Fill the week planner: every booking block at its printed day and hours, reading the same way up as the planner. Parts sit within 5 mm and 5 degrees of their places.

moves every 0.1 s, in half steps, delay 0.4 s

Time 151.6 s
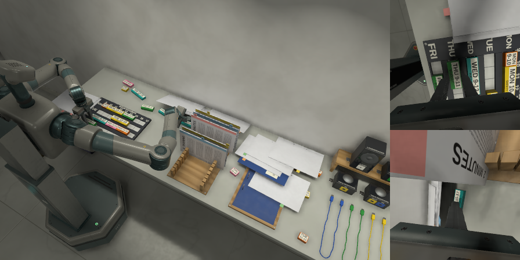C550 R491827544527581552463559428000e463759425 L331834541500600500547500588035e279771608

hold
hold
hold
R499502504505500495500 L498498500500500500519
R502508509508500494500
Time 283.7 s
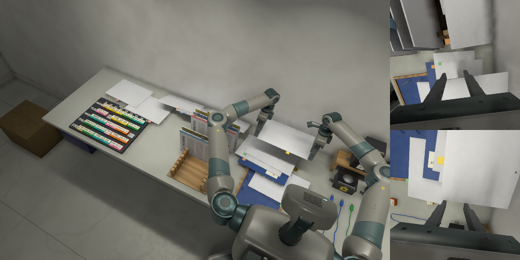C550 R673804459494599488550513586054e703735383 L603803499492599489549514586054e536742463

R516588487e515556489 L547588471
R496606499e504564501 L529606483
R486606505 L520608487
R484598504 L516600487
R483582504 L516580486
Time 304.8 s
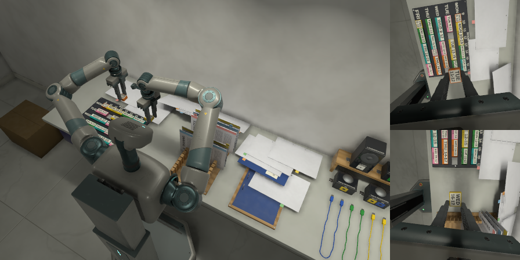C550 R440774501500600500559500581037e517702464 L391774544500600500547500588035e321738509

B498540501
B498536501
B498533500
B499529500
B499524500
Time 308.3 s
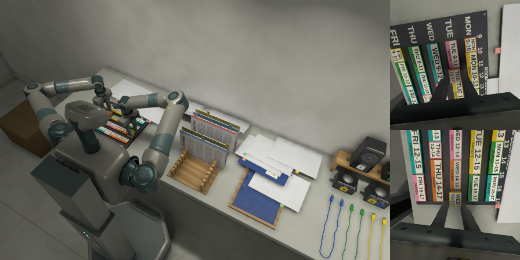C550 R407831517500600500560500580037e483734490 L357831560500600499547500588035e280756526

L504496499506500510500
L506496500510500517500
L507498498513502522500
L505502497512502524500
L503506497508500517500
L501508496
L506506493
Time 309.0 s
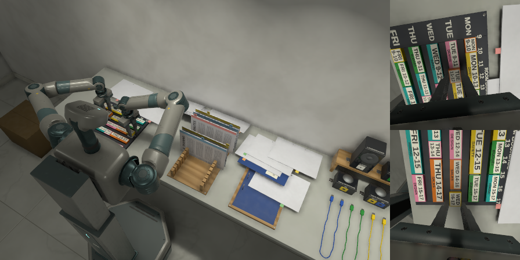C550 R407831517500600500560500580037e483734490 L358831560495600503547500588035e284757529

L511502490e509500506
L510502492497500495500e498498500
L507502496493500488500e487494493
L503506497490500483500
L503508497490500481500
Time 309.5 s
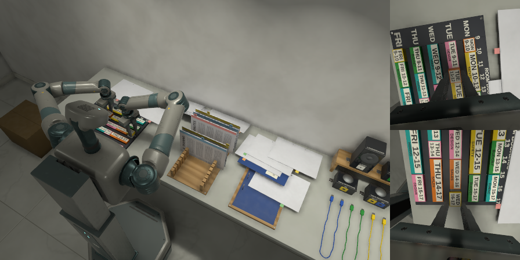C550 R407831517500600500560500580037e482734490 L359832560486599507547500588035e288758531

L503510497492500483500
L502512499493500486500
L500514498
L498512500
L498508500
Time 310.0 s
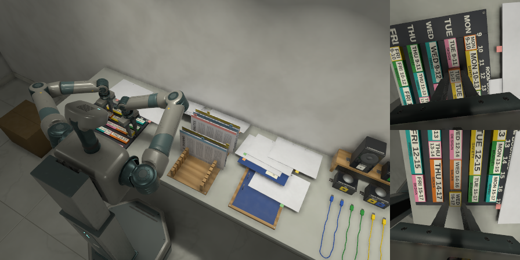C550 R407831517500600500560500580037e483734490 L359834560494600502547501588035e284757529

L499502498500500498500
hold
hold
L500498498
hold
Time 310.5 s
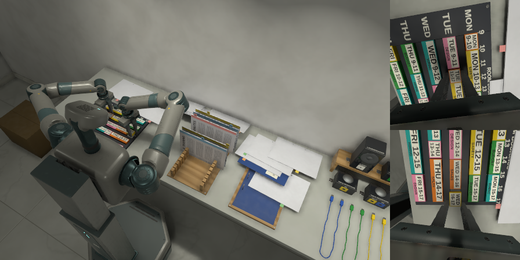C550 R407831517499600500560500580037e483734490 L359837560499600500547501588035e282758527

hold
R502502499
R502508500
R502514500
R500514500
R494512500
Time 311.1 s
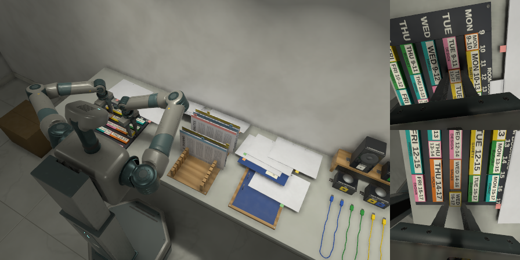C550 R407831517500600500560500580037e483734490 L359837560500600500547500588035e282758527

R489508503
R489508503
R496510501
R500512498
R503512495
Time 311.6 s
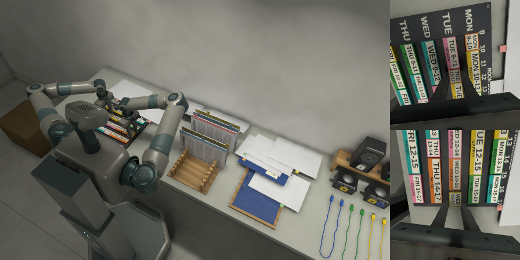C550 R406834517500600500560501580037e481736491 L359837560500600500547500588035e282758527

R503508495
hold
hold
hold
R500498498500500500513 L500498498500500500515
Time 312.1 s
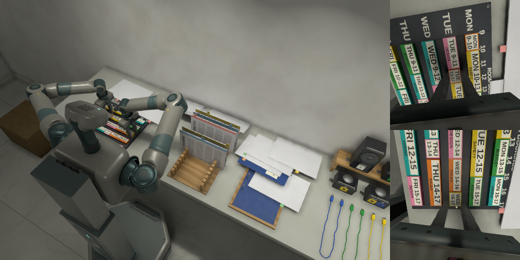C550 R406836518499600500560500580037e481738491 L359837560500600500547500588035e282758527

hold
L500496498
hold
hold
hold
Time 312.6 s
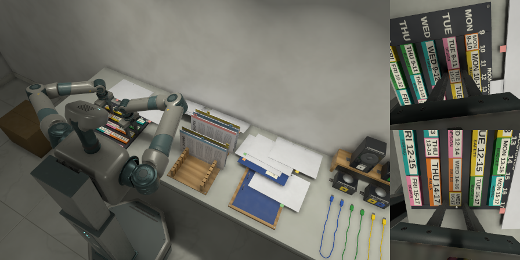C550 R406837518500600500560500580050e481738491 L359837560500600500547500588050e282758527

R501496496
R501490496e498488500 L501488496
R500480498e498486500 L501474496
R500460498e503474497 L499450496
R501440496e503464495 L496426493
R500416494 L489404477
R497396489500500500540 L480392456500500500540
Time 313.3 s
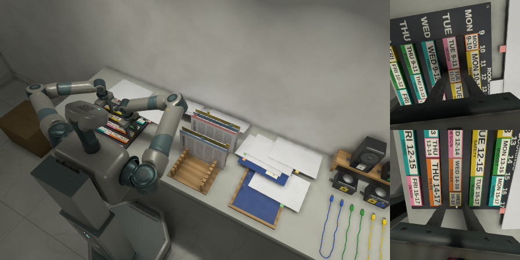C550 R406836517499600500560501580050e481737491 L359836560500600500547500588050e281757527

R494386484500500500540 L469390436500500500540
R491386479500500500540 L461394426500500502540
R489398477500500500538e497440487 L461408426500500502539
R491416479e497446487 L467424436
R493438486 L475444452
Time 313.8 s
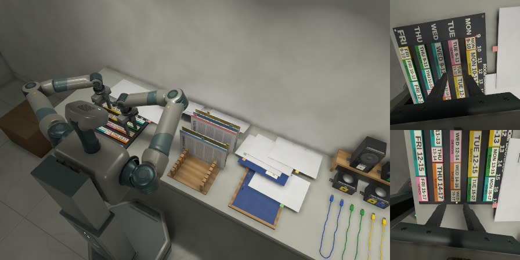C550 R406821517499600500560500580082e482726489 L357819556500600500547500588076e277751523

R498460491 L484462467
R500478494 L492478482
R501490496 L496490491
hold
hold
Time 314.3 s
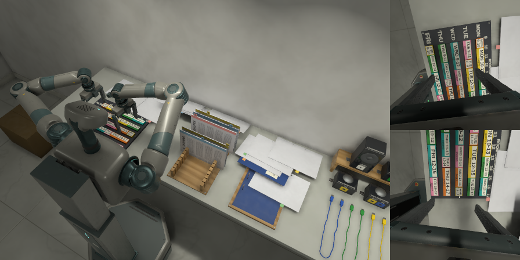C550 R404803513499600500560500580128e482716486 L350803543500600501547500588128e270746518

L501498496
hold
hold
hold
hold
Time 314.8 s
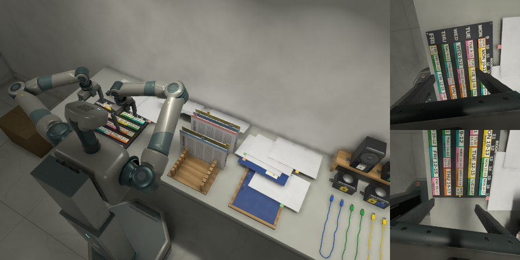C550 R403800513499600500560501580128e482714486 L349800541500600500547500588128e269746516

hold
hold
hold
hold
hold
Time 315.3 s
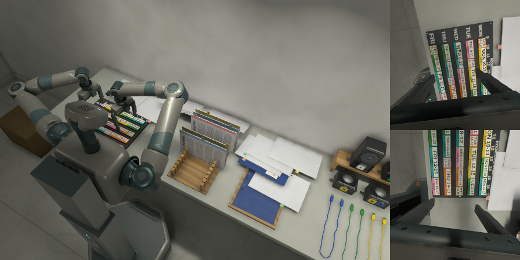C550 R403800513499600500560501580128e482714486 L349800541500600500547500588128e269746517

done
